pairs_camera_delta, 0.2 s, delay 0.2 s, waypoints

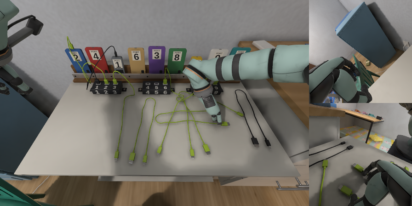R 245 47 513, 46 43 77, 11 84 -53, 33, tips 13 8 92, 13 70 92, 6 37 62. L -325 -19 298, 1 64 77, 100 0 -1, 15, tips 14 -20 90, 14 -59 92, 5 -37 62. Base. Head 0 33. Camera 432, 0 -63 -77

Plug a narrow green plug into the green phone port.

R: position x=-10 y=-26 z=-8 rotation rx=-3.6 ry=+9.9 rz=-7.2 grip=-18 thumb thumb_x=+1 thumb_y=+13 thumb_z=-1 index index_x=+1 index_y=-11 index_z=+0 middle middle_x=+0 middle_y=+0 middle_z=-1 | L: position x=-1 y=+0 z=+0 grip=+1 thumb thumb_x=+0 thumb_y=+0 thumb_z=+0 index index_x=+1 index_y=-1 index_z=+0 middle middle_x=+0 middle_y=+0 middle_z=-1 | base forward=+1 left=+1 turn_left=+0.0 | head pan=+0.3 tilt=-0.3
